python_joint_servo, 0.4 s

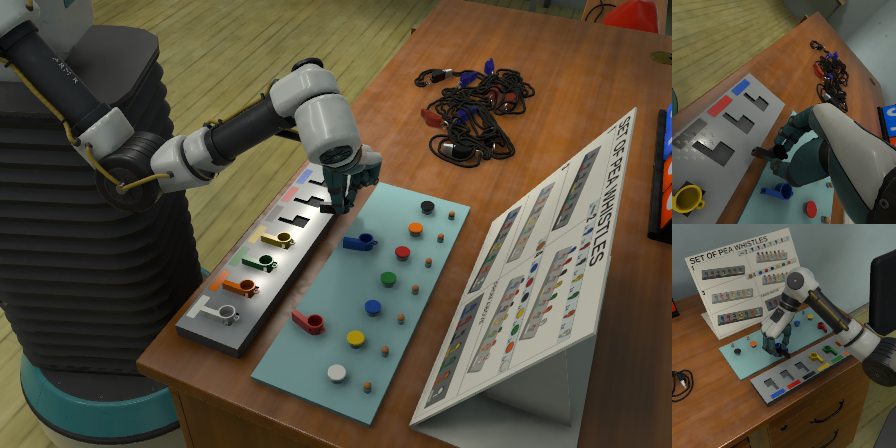R joints 36 11 93 48 -108 -57, 532 -193 66, 1 -1 -100, 27 96 0, 17, tips 15 30 124, 24 63 126, 7 61 126, -10 40 59, -21 40 53. Torso joints 282. Camera 570 -971 701, -5 75 -66, 100 7 0
arm.servo_j([0.632, 0.186, 1.629, 0.836, -1.885, -0.992])
arm.gripper.move(0.017)
arm.move_thumb(0.015, 0.030, 0.124)
arm.move_index(0.024, 0.063, 0.126)
arm.move_middle(0.007, 0.061, 0.126)
arm.move_ring(-0.010, 0.040, 0.059)
arm.move_little(-0.021, 0.040, 0.053)
torso.move(0.282)

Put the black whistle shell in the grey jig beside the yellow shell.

arm.servo_j([0.368, 0.288, 1.977, 0.868, -1.788, -0.698])
arm.gripper.move(0.002)
arm.move_thumb(0.016, 0.039, 0.122)
arm.move_index(0.024, 0.059, 0.125)
arm.move_middle(0.006, 0.057, 0.124)
arm.move_ring(-0.010, 0.041, 0.057)
arm.move_little(-0.021, 0.040, 0.052)
